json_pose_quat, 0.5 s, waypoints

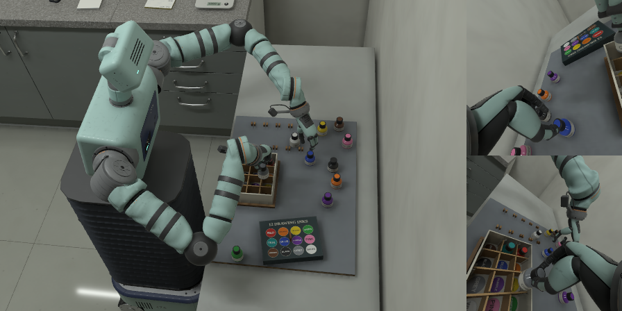R 451 -21 147, 1 0 -100, 58 81 0, 8, tips 13 25 105, 13 55 106, 6 37 53. L 583 103 110, 0 0 -100, -72 70 0, 15, tips 13 -20 104, 13 -59 105, 5 -36 62. Base. Camera 623 -1014 1482, -16 60 -78, 99 15 -9
{"right": {"position": [0.451, -0.021, 0.147], "rotation": [0.003, 0.305, 0.952, 0.000], "gripper": 0.008, "thumb": [0.013, 0.025, 0.105], "index": [0.013, 0.055, 0.106], "middle": [0.006, 0.037, 0.053]}, "left": {"position": [0.583, 0.103, 0.110], "rotation": [0.002, 0.389, -0.921, -0.001], "gripper": 0.015, "thumb": [0.013, -0.020, 0.104], "index": [0.013, -0.059, 0.105], "middle": [0.005, -0.036, 0.062]}, "base": [0.000, 0.000, 0.000]}

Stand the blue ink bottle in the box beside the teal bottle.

{"right": {"position": [0.379, -0.016, 0.135], "rotation": [-0.001, 0.261, 0.965, -0.001], "gripper": 0.000, "thumb": [0.015, 0.044, 0.098], "index": [0.016, 0.035, 0.099]}, "left": {"position": [0.592, 0.105, 0.110], "rotation": [-0.002, 0.383, -0.924, 0.000], "gripper": 0.016, "thumb": [0.014, -0.019, 0.104], "index": [0.013, -0.058, 0.105], "middle": [0.005, -0.037, 0.062]}}
